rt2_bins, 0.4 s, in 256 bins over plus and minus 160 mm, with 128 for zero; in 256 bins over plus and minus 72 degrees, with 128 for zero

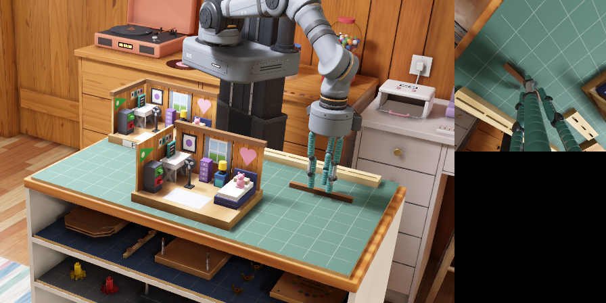R 213 597 42, 0 1 -100, 92 40 0, 37. Base. Camera 1321 1458 681, -62 -68 -38, -76 65 7

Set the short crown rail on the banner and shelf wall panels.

0 129 128 115 128 128 128 219 128 128 128
